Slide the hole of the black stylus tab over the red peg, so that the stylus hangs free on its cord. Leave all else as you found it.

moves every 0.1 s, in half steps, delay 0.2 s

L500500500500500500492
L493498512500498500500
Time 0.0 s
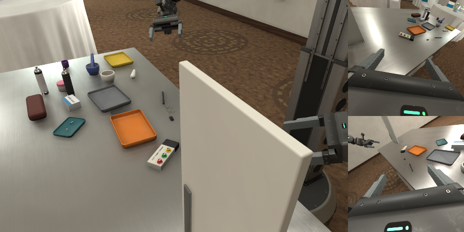C535 R487595522497528404401512507110e534528611 L558603363413538532534499594110e665534356

L483496530500496497485
L467496556499494494500
L455494574499492492492
L445494589500490490500
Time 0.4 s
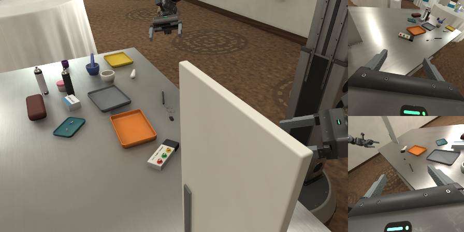C535 R487595522497528404401512507110e534528611 L556603366413539530532499595095e665535357

L440494596500488490493
L439496597499486489500
L439498597500486487492
L440500596500486487500
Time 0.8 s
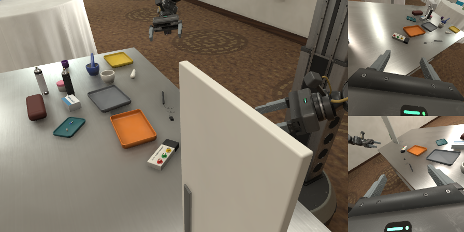C535 R487595522497528404401512507110e534528611 L545602383414544524525497597079e661540360

L439502597500486487492
L439504594499484486500
L436506595500484484493
L437512593500482484500
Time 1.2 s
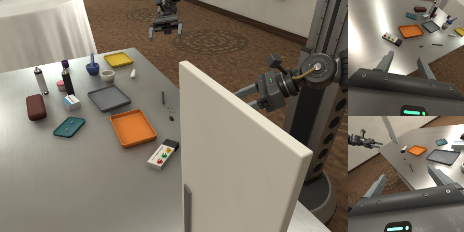C535 R487595522497528404401512507110e534528611 L533602402416552516515495599063e652550368

L433514592498482483492
L434522588500480482500
L430526585498478480494
L431538578499474479500
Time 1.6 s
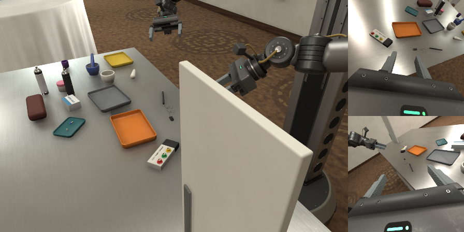C535 R487595522497528404401512507110e534528611 L520605420421561506503495600048e636561382

L432548571499472476500
L437558555499470473500
L445562535499472473500
L461558520499476479500
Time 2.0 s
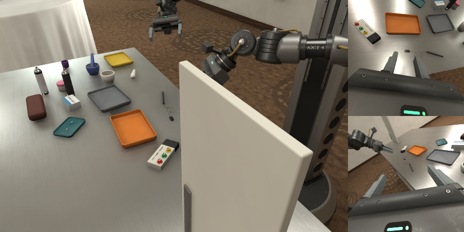C535 R487595523497528404401512507110e534528611 L507613435431572493485496599042e617566402

L476548504500480484500
L487530497500488490500
L495514496499494494500
hold
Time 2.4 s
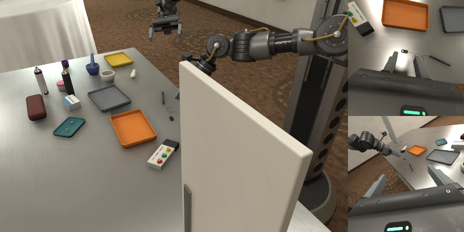C535 R487595523497528404401512507110e534528611 L499623438443580482470499595042e602564417

hold
L498500499
L488508496e493498512
L476518491
L466530488
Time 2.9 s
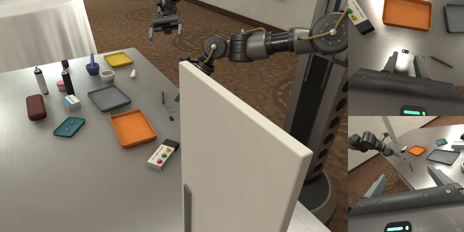C535 R487595523497528404401512507110e534528611 L499624438444581481469500595042e599563419

L465536487
L475538490
L487534494
L497528497
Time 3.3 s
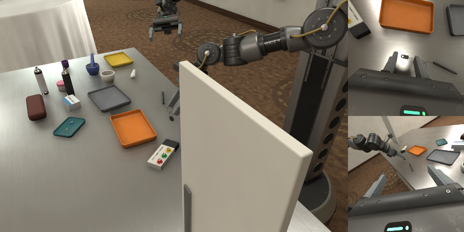C535 R487595522497528404401512507110e534528611 L493630436444581481469500595042e594560424

L501520498
L500512500
hold
hold
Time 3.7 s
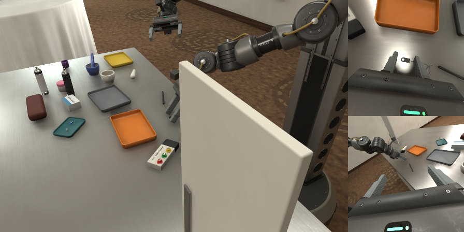C535 R487595523497528404401512507110e534528611 L492635435444581481468500595042e590558427

L501504498500500500460
L501504498500500500460
L503504500500500500460
L501504498498500499466
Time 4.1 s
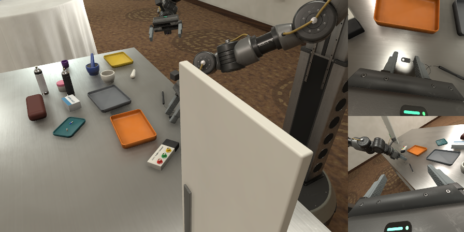C535 R487595523497528404401512507110e534528611 L491636435444581482469500595041e590557427

hold
hold
hold
hold
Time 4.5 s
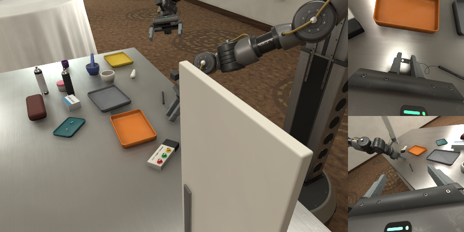C535 R487595523497528404401512507110e534528611 L491636435444581481469500595023e589557427

L503480497499502502500
L501454496495504503500
L502420491490506510500
L504398488483508517500e537514442
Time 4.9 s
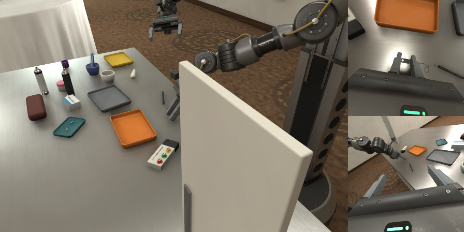C535 R487595523497528404401512507110e534528611 L492634435443580481470501595023e590558426

L511386480479510519500e535508428
L513382475478512521500e524496419
L513382465477512522500e515484409
L515386456477512522500
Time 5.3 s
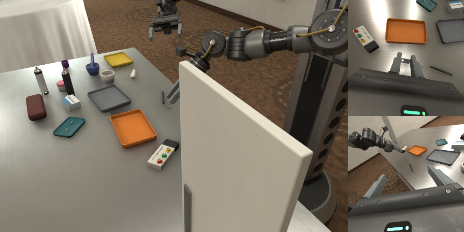C535 R487595522497528404401512507110e534528611 L493614432434571476475508596023e597561415

L520390447477512522500e496452388
L522394441477512522500e491436384
L526396433475512521500e486418381
L528402427475514521500e493418391
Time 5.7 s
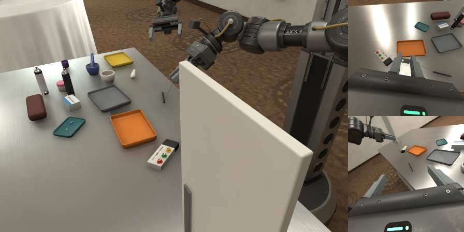C535 R487595523497528404401512507110e534528611 L496592424422557473481520596023e599556396

L530410419475512521500
L530414413477512522500
L532420407477512522500
L534426404477512522500
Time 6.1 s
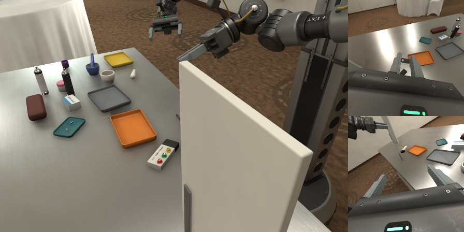C535 R487595522497528404401512507110e534528611 L502574410413541472485533593023e598541375

L536434403477512522500
L535440400477512522500
L536448395477512522500
L536452393477512522500
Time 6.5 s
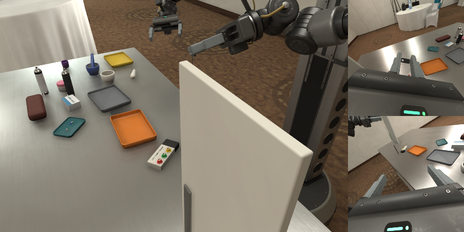C535 R487595522497528404401512507110e534528611 L508560392406524474487545589023e608531360

L536460393478514521500e574446450
L534466391478514521500e568448458
L533472390478512521500e561458470
L533478390478512521500e553470479
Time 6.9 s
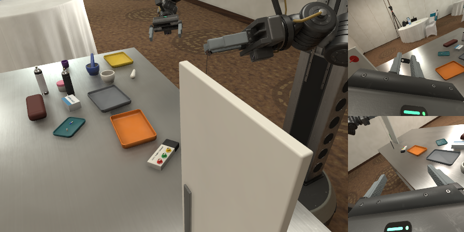C535 R487595522497528404401512507110e534528611 L515551371402507480487556582023e623521348

L531482389478512521500
L530488388478512521500
L524494385478512521500
L517502387479510519500
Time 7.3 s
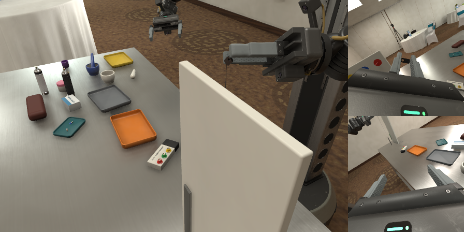C535 R487595522497528404401512507110e534528611 L521547350401491489485566574023e634514344

L508508395481510520500
L499512406482508519500
L488514429486508514500e441582553
L481516451490504510500
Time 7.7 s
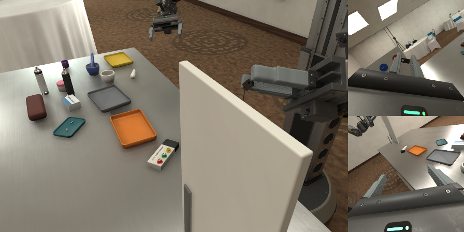C535 R487595522497528404401512507110e534528611 L524547329403477499482573566023e634519345

L486514473495500506500
L493508489497498503500
hold
hold
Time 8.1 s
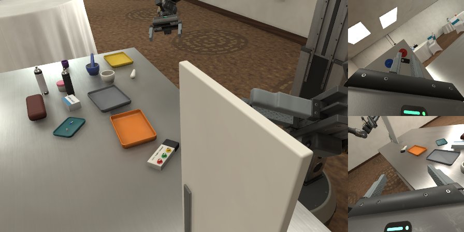C535 R487595522497528404401512507110e534528611 L521550320404471504479576561023e622533356

hold
hold
hold
hold
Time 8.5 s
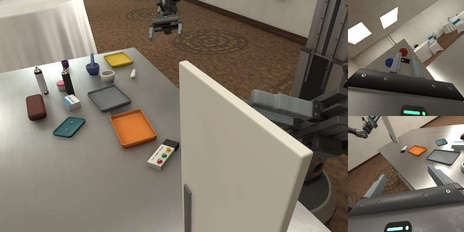C535 R487595522497528404401512507110e534528611 L522550320404471503479576561023e621534357

hold
hold
L492492506
L483484515
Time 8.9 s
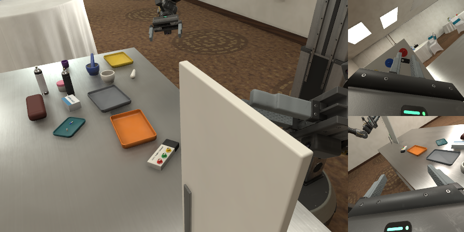C535 R487595522497528404401512507110e534528611 L521550320404471503479576561023e621534357

L478478521
L476478519
L479484514
L482490506
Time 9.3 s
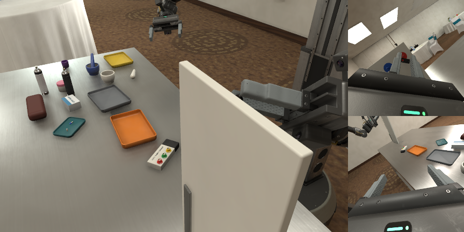C535 R487595522497528404401512507110e534528611 L518547322404471503479576561023e622531354

L487496500
L490498497
L491500495
L491500495
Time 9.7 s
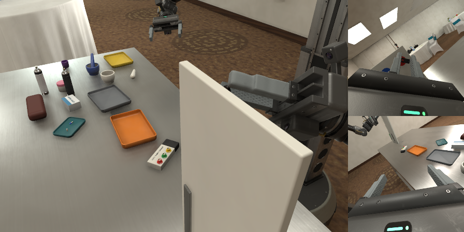C535 R487595522497528404401512507110e534528611 L515546323404471503479576561023e620529354

L488500496
L488500493500498500500
L485502493
L485502493
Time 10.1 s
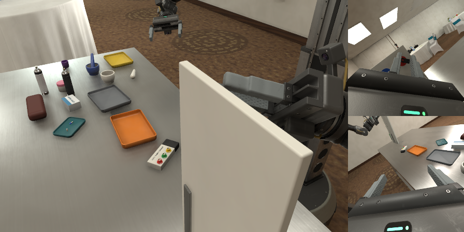C535 R487595522497528404401512507110e534528611 L513546322404471503479576561023e618530355

L484502492
L485502493
hold
L496500499
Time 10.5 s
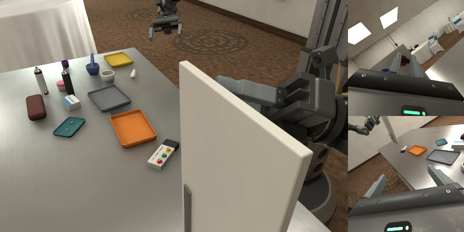C535 R487595522497528404401512507110e534528611 L510546321404471503478576561023e613532358

hold
hold
hold
L500500500
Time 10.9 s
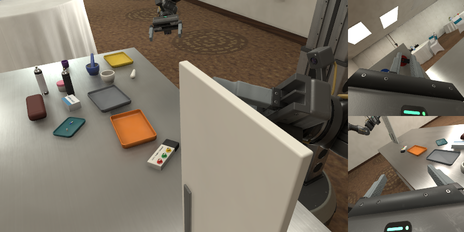C535 R487595522497528404401512507110e534528611 L509546320404471503478576561023e611533360

hold
hold
hold
hold
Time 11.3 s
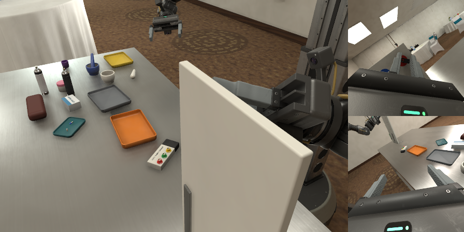C535 R487595522497528404401512507110e534528611 L509546320404471503478576561023e611533360

hold
hold
hold
hold
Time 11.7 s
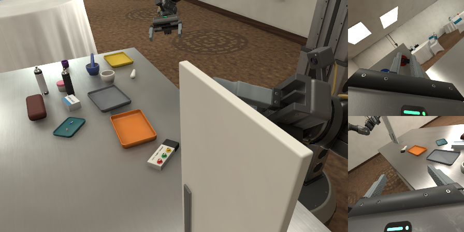C535 R487595522497528404401512507110e534528611 L509546320404471503478576561023e611533360

hold
hold
hold
hold
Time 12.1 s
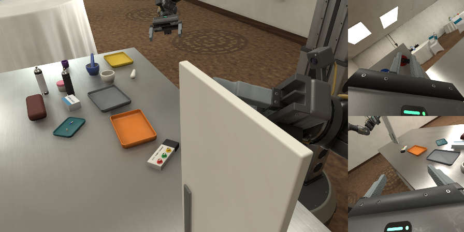C535 R487595522497528404401512507110e534528611 L509546320404471503478576561023e611533360

hold
hold
hold
hold
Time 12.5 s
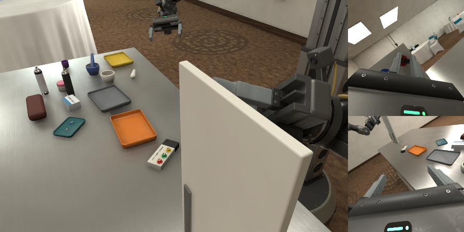C535 R487595522497528404401512507110e534528611 L509546320404471503478576561023e611533360

hold
hold
hold
hold
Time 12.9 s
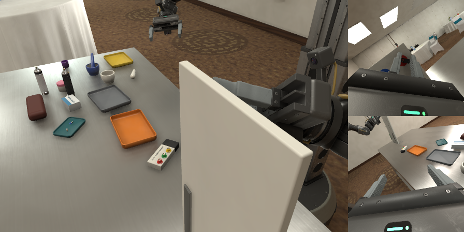C535 R487595522497528404401512507110e534528611 L509546320404471503478576561023e611533360

hold
hold
L500500500500500500517
hold
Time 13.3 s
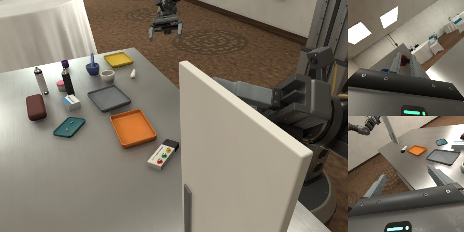C535 R487595522497528404401512507110e534528611 L509546320404471503478576561023e611533360

hold
hold
hold
L506498502
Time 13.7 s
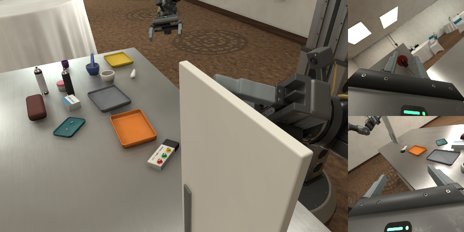C535 R487595522497528404401512507110e534528611 L509546320404471503478576561040e611533360

L513496506499500502507
L527496511
L542498519500502500527
L560500521
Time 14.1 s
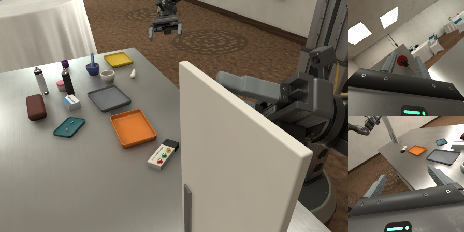C535 R487595522497528404401512507110e534528611 L510546321405470503478576561047e613532359

L578500525500500500540
L585502525500500500535
L583504524
L570504518
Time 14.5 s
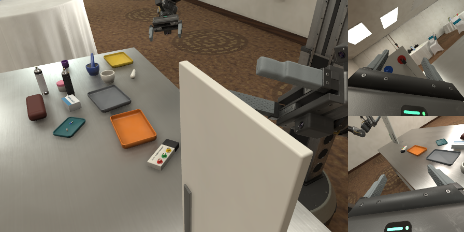C535 R487595522497528404401512507110e534528611 L523546325404471502478576561095e626527351

L551506513e534488489
L528502507
L510502503
hold
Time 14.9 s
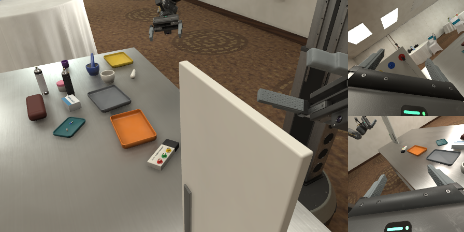C535 R487595522497528404401512507110e534528611 L535547329404471503478576561109e638523347

hold
hold
hold
hold
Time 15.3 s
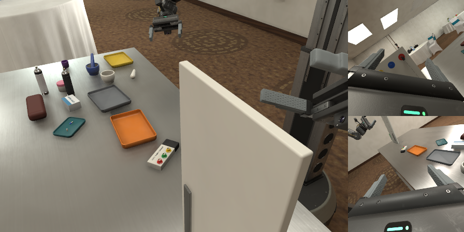C535 R487595522497528404401512507110e534528611 L536547329404471503479576561109e639522346

hold
hold
hold
hold
